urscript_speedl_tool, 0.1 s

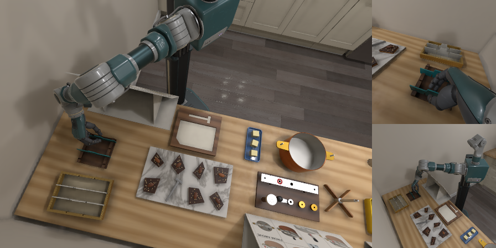R -332 884 259, 46 89 -5, -24 7 -97, 13, tips 15 33 124, 24 61 125, 7 61 125, -10 40 66, -21 39 60. Base. Camera 935, 7 93 35, 100 -7 0

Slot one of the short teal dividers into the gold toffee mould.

speedl(in_tool([0.000, 0.000, 0.000, 0.00, 0.00, 0.00]), a=5)
rq_move(234)
set_thumb([0.000, 0.042, 0.000])
set_index([0.000, -0.040, 0.000])
set_middle([0.000, -0.044, 0.000])
set_ring([0.000, 0.000, 0.000])
set_little([0.000, 0.000, 0.000])
set_base([0.000, 0.000, 0.00])
